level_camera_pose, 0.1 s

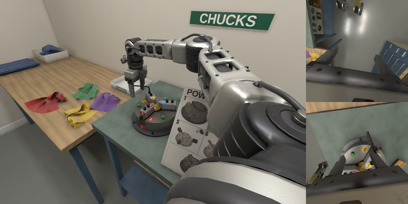R -75 355 588, 0 100 0, 50 0 87, 72. L -366 52 -45, 0 100 0, -61 0 -80, 110. Base. Head -53 36. Camera 1359, 0 58 81, 100 0 0
R481589397500600500550500587072 L408513239500600500439500420110 B500500500 E500500

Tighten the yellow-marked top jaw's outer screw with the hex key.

R487589405500600500544500590072 L409513239
